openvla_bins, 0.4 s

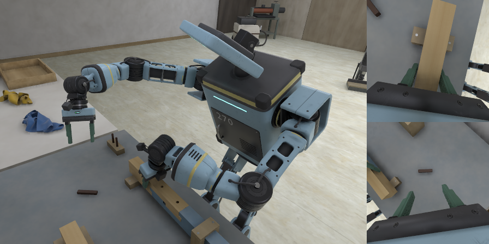R -392 68 970, 4 99 10, -98 6 -16, 70. L -121 227 963, -24 68 69, 77 -29 56, 49. Base. Camera 742, 4 -87 -50

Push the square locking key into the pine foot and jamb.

128 128 128 128 128 128 102 128 128 128 128 128 128 153 128 128 128
